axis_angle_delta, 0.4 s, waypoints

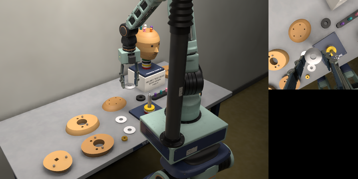R 404 44 187, 1 1 -100, -17 -99 -1, 57. Base. Camera -663 608 851, 76 -42 -50, -49 -87 -1

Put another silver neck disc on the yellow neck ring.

position: -5.3 -7.3 -1.4; rotation: -0.34 0.81 0.48 0.5; gripper: 4.9
base: 0.0 0.0 0.0
